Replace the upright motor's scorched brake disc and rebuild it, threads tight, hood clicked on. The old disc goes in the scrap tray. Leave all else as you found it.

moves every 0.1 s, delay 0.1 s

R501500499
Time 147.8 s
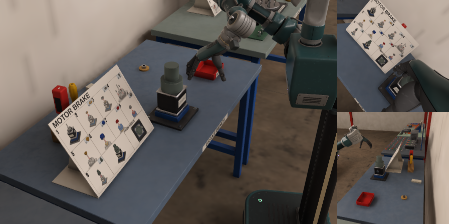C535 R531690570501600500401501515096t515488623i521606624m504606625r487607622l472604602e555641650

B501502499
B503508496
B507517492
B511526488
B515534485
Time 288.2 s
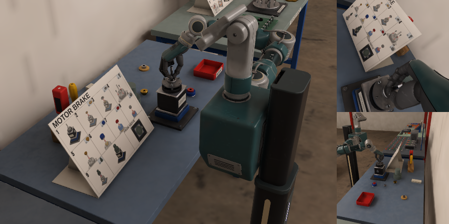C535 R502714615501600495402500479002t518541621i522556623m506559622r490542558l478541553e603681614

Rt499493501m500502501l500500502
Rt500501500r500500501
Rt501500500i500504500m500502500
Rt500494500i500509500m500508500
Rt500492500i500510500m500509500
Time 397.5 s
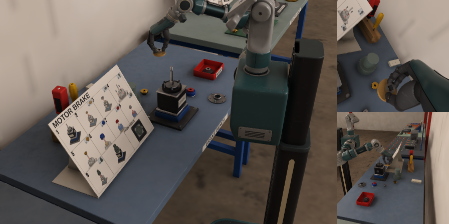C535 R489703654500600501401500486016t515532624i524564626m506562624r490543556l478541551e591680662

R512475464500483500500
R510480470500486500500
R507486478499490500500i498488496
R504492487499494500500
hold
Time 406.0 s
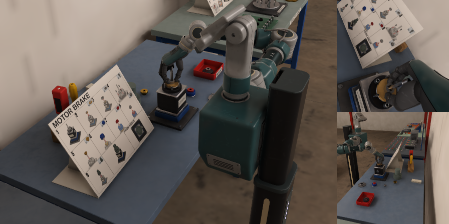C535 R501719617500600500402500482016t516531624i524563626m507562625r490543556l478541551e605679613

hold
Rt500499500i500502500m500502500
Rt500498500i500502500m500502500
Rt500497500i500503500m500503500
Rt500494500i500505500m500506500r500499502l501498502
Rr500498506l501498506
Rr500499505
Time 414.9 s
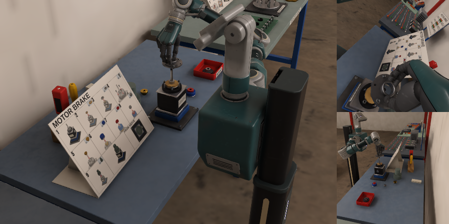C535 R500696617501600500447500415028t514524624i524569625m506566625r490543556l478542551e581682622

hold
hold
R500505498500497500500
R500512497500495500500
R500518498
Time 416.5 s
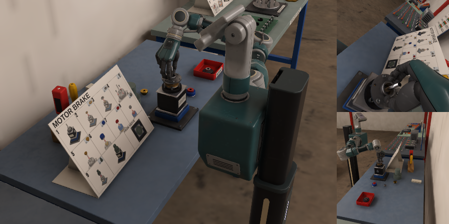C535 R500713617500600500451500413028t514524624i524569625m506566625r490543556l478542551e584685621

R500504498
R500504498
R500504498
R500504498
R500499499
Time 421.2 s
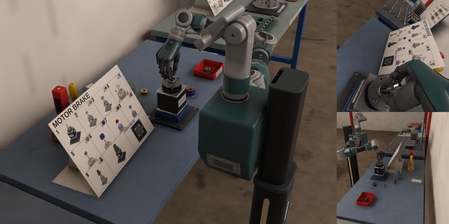C535 R500713617500600500440500420023t515527625i524565626m506565625r490541563l479540557e588685620

Rr500500502
hold
Rl501499501
hold
hold
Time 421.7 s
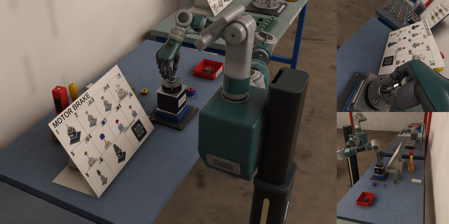C535 R500713617500600500440500420020t516529625i524564626m506564625r490541566l479539559e588685620

R501490498t499498500i500502500m500502500
R501481498t499493500i500507500m500507500
R500472498
R500468499
R501471499
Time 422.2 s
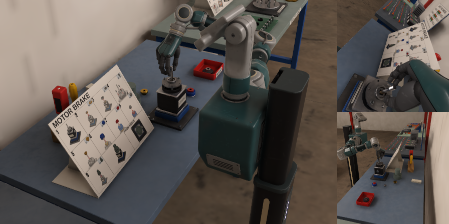C535 R500706616500600500440500420031t515524625i524570626m506570625r490541566l479539560e586684621

R501479498
R501489498
hold
hold
R500500499
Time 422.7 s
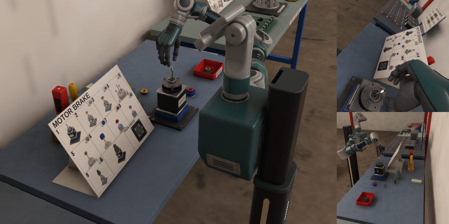C535 R500697617500600500440500420034t514522625i524571626m506571625r490541566l479539560e583683622

Ri500501500m500501500
R500499497500504500500t501494500i500506500m500506500
R500499494500508500500t501488500i500512500m500512500
R501498491500512500500t500484500i500516500m500516500
R501498490500516499500t500482500i500517500m500517500
R501497489500518499500t500482500i500517500m500517500
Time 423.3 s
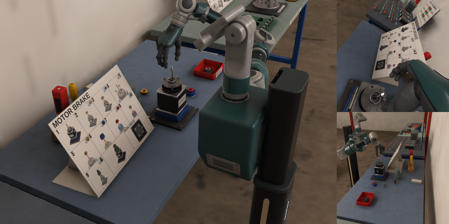C535 R500697615500600500430500429062t515509625i524586626m506586626r490541566l479539560e586683621

R501497489500519500500t500482498i499513500m500517500
R501497488500519500500i500511498m500512500
R501498488499519500500
R501498489499518500500i500504499
R501498489500518499500
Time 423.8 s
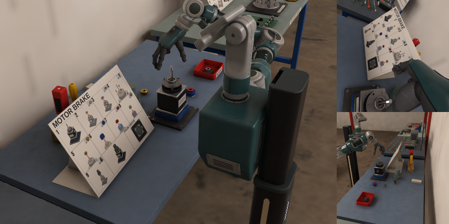C535 R500696609501600499410501457096t515489623i524605624m506606626r490541566l479539560e593681619

R500497488500519499500
R500498488500519500500
R501499489500519500500
R501499489500519499500
R500499488499519499500
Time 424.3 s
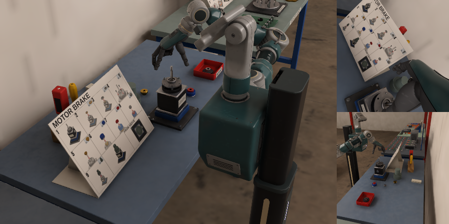C535 R501695604502600498401502490096t515488623i524606624m506606626r490541566l479539560e597680617

R499499488499519499500
R499500489500519500500
R499501489500519500500
R499502488500519499500
R498503488500518499500
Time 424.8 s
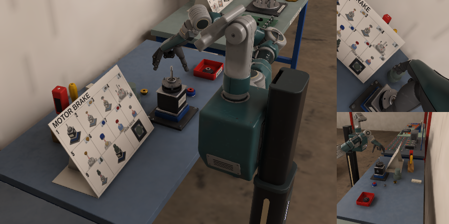C535 R500695599502600497403503524096t515488623i524606624m506606626r490541566l479539560e595680618

R497504488500518499500
R497504489499519499500e484499505
R496506489499519499500e480499505
R496508488500519499500e476500506
R495509488500519499500e473501506
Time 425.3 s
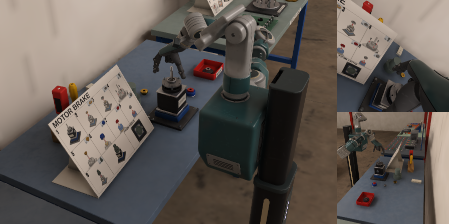C535 R498698593503600495417505555096t515488623i524606624m506606626r490541566l479539560e585680621

R494510488500519499500
R493513488500519499500
R492516488500519499500e469500502
R491517489500519499500e472495502
R490518489500519500500e471495500
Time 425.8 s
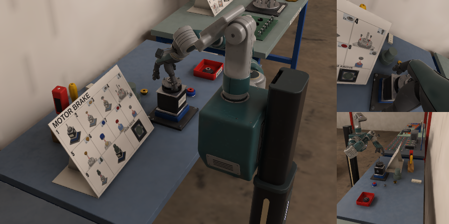C535 R494705588502600495441506580096t515488623i524606624m506606626r490541566l479539560e568681624

R490520489499519500500e473494499
R489524490499518499500e473496498
R488529493500517499500e475495497
R488535496500516499500e478496496
R490535499500511500500e487495497
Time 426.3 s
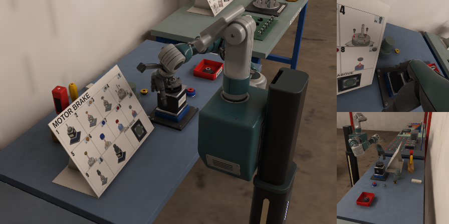C535 R489719584502600494470507595096t515488623i524606624m506606626r490541566l479539560e552678624

R492532502500506500500e495496499
R495527504e501495500
R496521504e502495500
R498511502e501497499
hold
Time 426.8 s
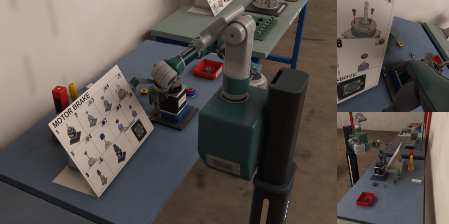C535 R485734586502600493478507597096t515488623i524606624m506606626r490541566l479539560e548675623

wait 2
Rm500499500
Ri497500500m499483499
Ri494500500m498455486
Ri493500500m500443461
Ri494500500m501460454
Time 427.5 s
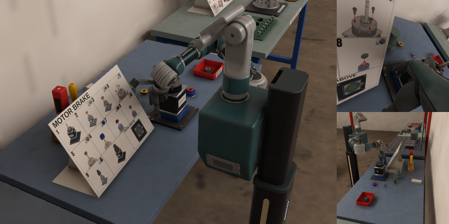C535 R485734586502600493478507597092t515488623i521606624m505584623r490541566l479539560e548675623

Rm502484465
Ri499500500
Rm500499495
hold
hold
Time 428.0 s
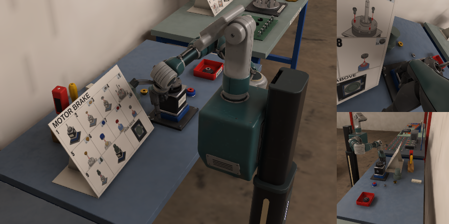C535 R485734586502600493478507597072t515488623i515606624m506544575r490541566l479539560e548675623

Rt500505501i500495501
Rt500510502i500489502
Rt500512501i500489501
Rt500512500i500487500
Rt500510500i500488500
Rt500510500i500488500
Rt500512500i500487500
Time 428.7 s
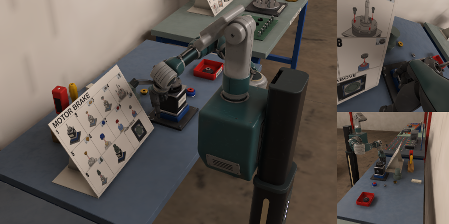C535 R485734586502600493478507597046t515504625i515587625m506544575r490541566l479539560e548675623

Rt500510500i500488500
Rt500509500i500488500
Rt500509500i500488500
Rt500509500i500489500
Rt500511500i500494500
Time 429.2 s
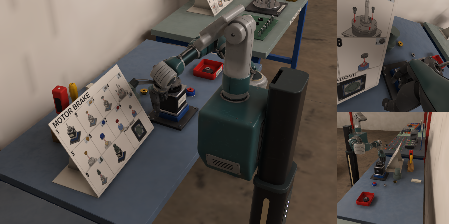C535 R485734586502600493478507597022t515519625i515569626m506544574r490541566l479539560e548675623

Rt500502499i500497499
Rt501507498i501491498m500500498r500500499l500501499
Rt500504500i500499500m500500499r500499500
Rt500505499i500498499
Rt500510497i501492497m500500498r500500498l500500498
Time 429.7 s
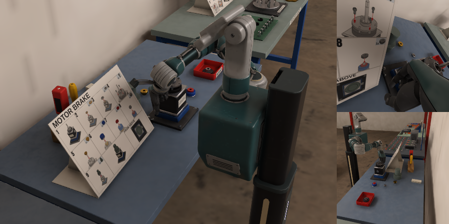C535 R485734586502600493478507597006t516530624i516558624m506544573r490540566l479539559e548675623

Rt500501501i500503501m500500501r501500500l500499501
Rt500503500i500499500m500500501l500499500
Rt501507498i501494498m500500498r500501498l500500498
Rt500498501i499504501m500500501r499500501l500500501
Rm500500501
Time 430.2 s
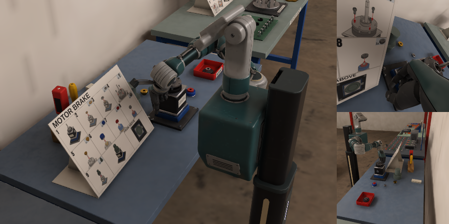C535 R485734586502600493478507597000t516537623i517555623m506544573r491540565l478539558e548675623

Rr500500502
R500500499
R499500499 B499500500
R498500500t500499500 B498500500
R498499501 B496501500
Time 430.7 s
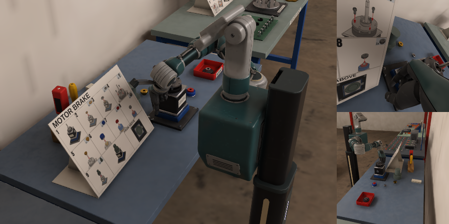C535 R485734586502600493478507597005t515532625i515561625m506544574r490540566l478539560e548675623

R497499502 B495501500
R496499502 B494501500
R495499502 B494501500
R494500504 B493501500
R493500505 B491502500
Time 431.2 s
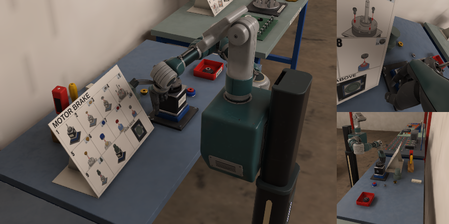C535 R485734586502600493478507597006t515532625i515561625m506544574r490540566l478539560e550675621

R493499505 B490502500
R492498505 B489502500
R491499506 B489502500
R490500507 B488502500
R489500507 B487502500
